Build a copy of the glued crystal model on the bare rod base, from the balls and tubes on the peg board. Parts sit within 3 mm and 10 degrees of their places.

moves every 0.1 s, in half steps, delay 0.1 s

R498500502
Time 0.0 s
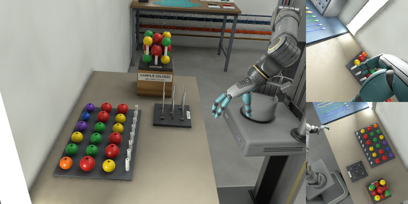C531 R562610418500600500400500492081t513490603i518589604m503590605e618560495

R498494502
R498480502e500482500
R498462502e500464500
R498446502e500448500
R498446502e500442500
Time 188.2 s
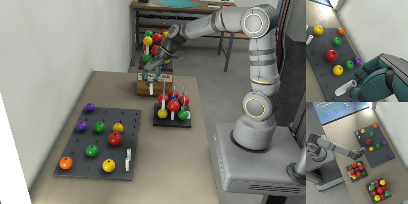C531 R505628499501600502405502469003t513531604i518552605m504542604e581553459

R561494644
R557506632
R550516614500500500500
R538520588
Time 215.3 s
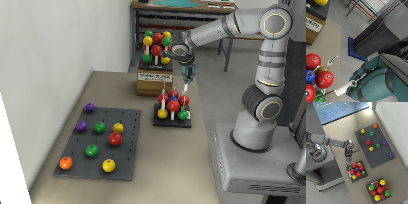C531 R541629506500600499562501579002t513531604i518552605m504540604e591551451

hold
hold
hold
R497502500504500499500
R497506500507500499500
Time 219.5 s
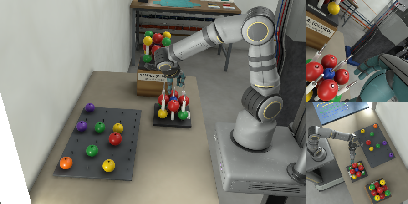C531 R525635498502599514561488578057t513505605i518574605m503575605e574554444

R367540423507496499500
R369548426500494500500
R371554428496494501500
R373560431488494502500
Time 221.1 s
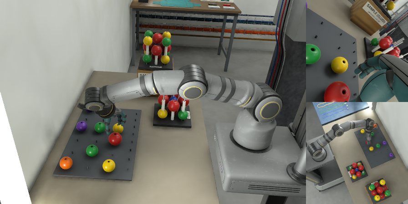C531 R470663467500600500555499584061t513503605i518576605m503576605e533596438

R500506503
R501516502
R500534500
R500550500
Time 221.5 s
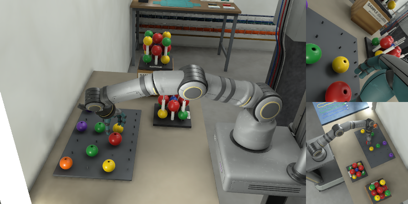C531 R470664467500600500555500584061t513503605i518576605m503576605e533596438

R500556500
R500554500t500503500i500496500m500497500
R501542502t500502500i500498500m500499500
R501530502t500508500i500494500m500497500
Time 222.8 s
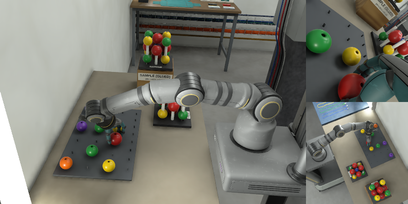C531 R470675467500600500555500584047t513510605i518568605m503570605e531602438

Rt501518497i499488498m500494499
hold
hold
R501490502
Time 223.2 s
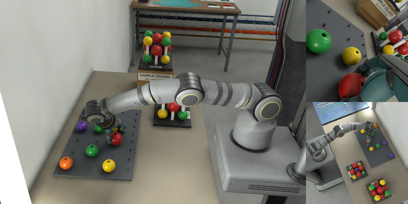C531 R470675467500600500555500584045t513511605i518567605m503569605e531602438

R501480502
R501464502
R501448502
R501428502
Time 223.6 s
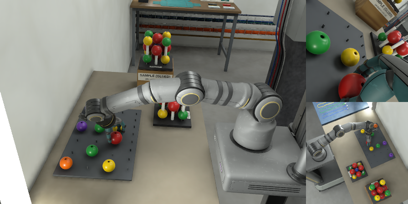C531 R470673467500600500555500584045t513511604i518567605m503569605e532601438

R504412505497500500500
R520404518
R539404535493502498500
R563406554490502498500
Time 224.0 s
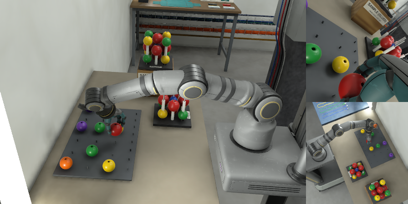C531 R470662467500600500555500584045t513511604i518567605m503569605e534594438

R581410570487504497500
R594414583487504497500
R602420589489506499500
R608426593490506498500
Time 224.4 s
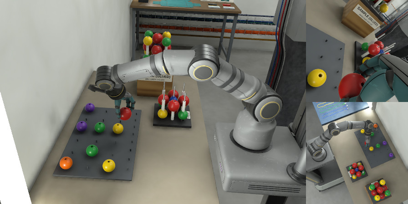C531 R480648476501600494556504583045t513511604i518567605m503569605e541578441

R609432594
R610438596496506498500
R611446597
R613454599504506499500
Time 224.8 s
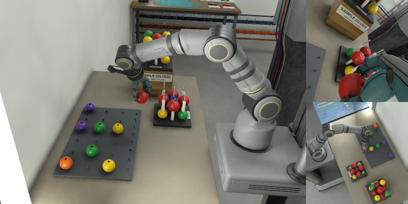C531 R496638490501600490558508581045t513511604i518567605m503569605e553566445

R617462601507504499500
R617474601510504500500
R614486600513504500500
R603502591513504500500
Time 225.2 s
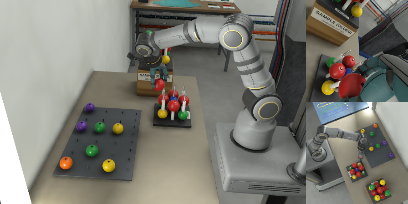C531 R513632504500600493560506580045t513511604i518567605m503569605e564558449

R589514580
R566520557508502501500
R544520541
R523514522
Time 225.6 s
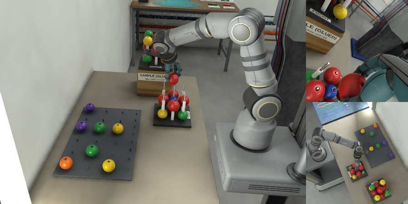C531 R527633517500600498561502579045t513511604i518567605m503569605e570555451

hold
R504504505502500499500
hold
hold
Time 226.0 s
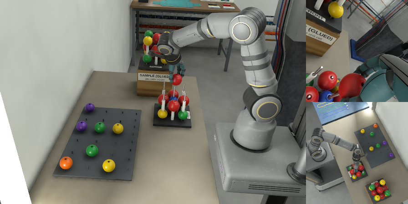C531 R530634520500600499561501579045t513511604i518567605m503569605e571555451

hold
R497506500
R494514499
R494520499
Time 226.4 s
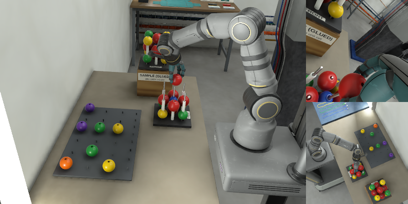C531 R530635520500600500561500579045t513511604i518567605m503569605e571555451

R496524501
R498530501t500517497
R500540500
R500552500
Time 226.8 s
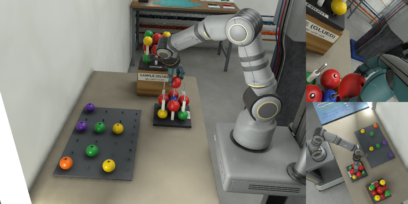C531 R530639520500600500561500579045t512511604i518567605m503569605e568556451

R500560500
R500556500
R500544500
R500526500
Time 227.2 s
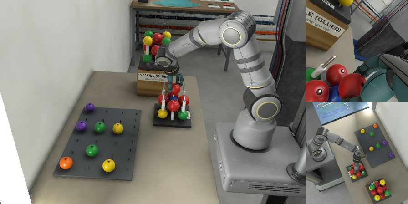C531 R530647520500600500561500579045t512511604i518567605m503569605e564558452

hold
hold
hold
hold
R500498503t501513498i500492499m501496499
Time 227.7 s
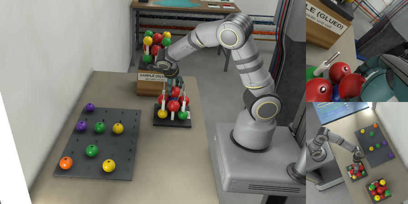C531 R530649520500600500561500579045t512511604i518567605m503569605e562559452

R500496503t500505500i500497500m500499500
R498492501t500499500i500501500m500501500
R500490500t500499500i500501500m500501500
R500482500t500499500i500502500m500502500
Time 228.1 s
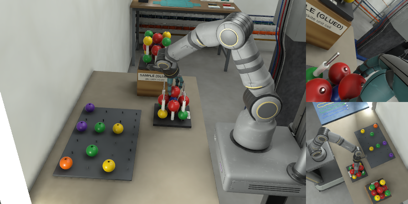C531 R530649520500600500561500579048t512509604i518568605m503570605e563559452

R500472500t500498500i500502500m500503500
R498450501t500496500i500504500m500504500
R493434498t500498500i500502500m500501500
R473426486503500500500t501499500m500499500
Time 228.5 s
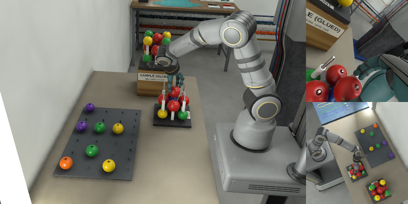C531 R530644520500600500561500579054t512506604i518572605m503573605e565558452

R447432471504498499500
R414448452506498498500
R390470435506496498500
R372496424506496498500t500501500
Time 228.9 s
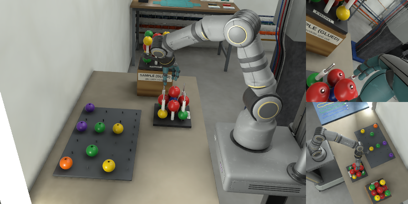C531 R522635516500600502561498579054t513506604i518572605m503572605e567557450

R366520419507494499500
R367540420
R371556422503494500500
R375570424498494501500
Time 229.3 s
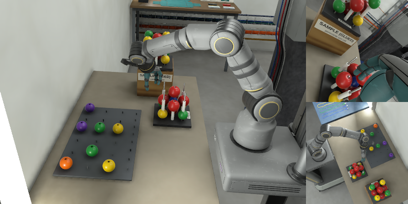C531 R503637504501600506559495581053t513507604i518572605m503572605e556563447

R378580427496494501500
R383588431494494502500
R388594434494494502500
R403592442493494504500
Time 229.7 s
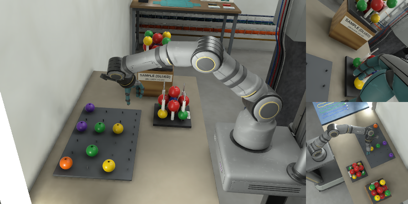C531 R484648493501600504557496582053t513507604i518572605m503572605e543576444

R419586452493496504500
R442570465
R461554478496498501500
hold
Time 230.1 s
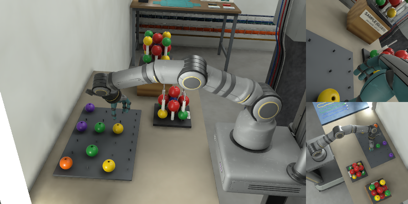C531 R472661486500600501555499583053t513507604i518572605m503572605e534591445

hold
R497506500
hold
hold
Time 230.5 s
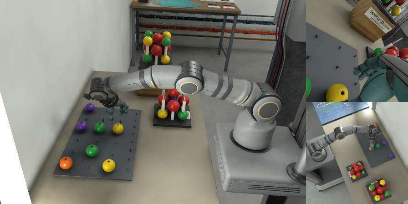C531 R471664485500600500555500584053t513507604i518572605m503572605e532596446

hold
R500506500
R500516500
R502534499
R502550499
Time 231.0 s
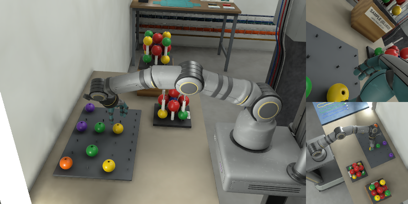C531 R471664485500600500555500584053t513507604i518572605m503572605e532596446

R500556500
R500554500t500503500i500497500m500497500
R500544500t500502500i500498500m500499500
R500532500t500508500i500495500m500498500
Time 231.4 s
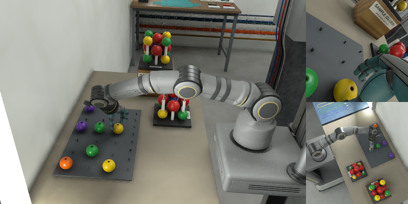C531 R471672485500600500555500584052t513507604i518571605m503571605e531600446

Rt500501500i500499500
Rt500506500i500496500m500497500
Rt499500500i500499500m500498500
Rt500504500i500497500
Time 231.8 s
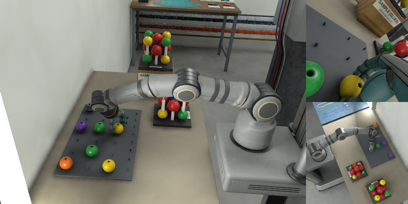C531 R471676485500600500555500584045t513511605i518568605m503569605e531603446

R501500502t501508499i500494500m500498500
Rt501515498i499490499m500495499
Rt501516497i499490498m500495499
Rt501517497i499489498m500494499
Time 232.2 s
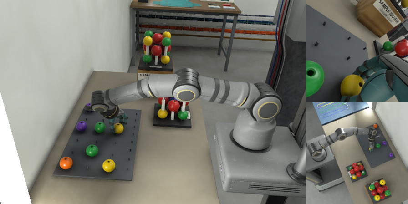C531 R471676484500600500555500584038t513515604i518564605m503566605e531603446

Ri500489498
hold
hold
hold
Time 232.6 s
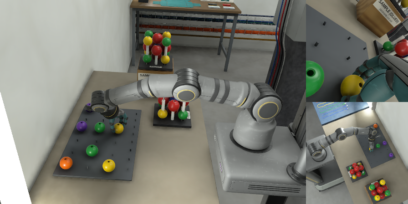C531 R471676485500600500555500584037t513515605i518564605m503565605e531603446

hold
R501498502
hold
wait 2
R501490502
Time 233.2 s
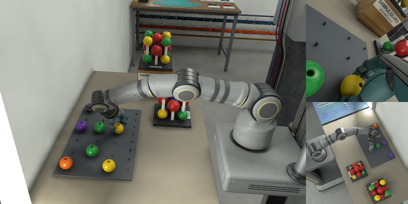C531 R471676485500600500555500584037t513515605i518564605m503565605e531602446

R501480502
R501466502
R501452502
R501432502
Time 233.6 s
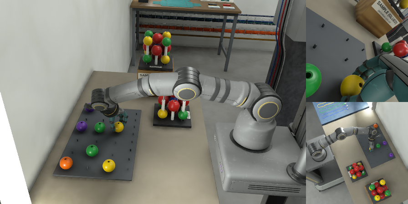C531 R471673485500600500555500584037t513515605i518564605m503565605e531601446

R504414502
R518402506497500500500
R538400515493502498500e535414508
R564400525492502496500
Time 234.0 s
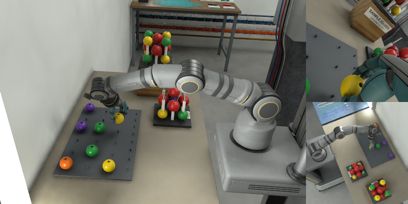C531 R472661485500600500555500584037t513515605i518564605m503565605e533595445

R586404532489504496500
R603408537491504495500
R614414541492504496500
R621420543492506496500
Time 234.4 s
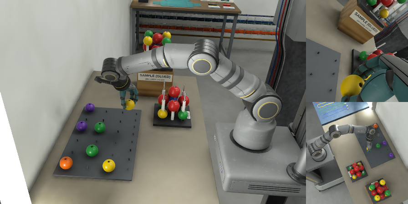C531 R484647489501600495556503583037t513515605i518564605m503565605e541579446

R625426545
R631436545497506497500
R633444546502506499500
R638454545504506499500
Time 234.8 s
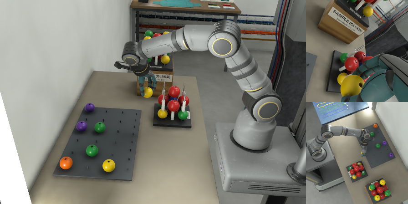C531 R502636496502600492558505581037t513515605i518564605m503565605e555564447

R639464546506506501500
R642480546508504501500
R638494545508504501500
R626510539508504501500
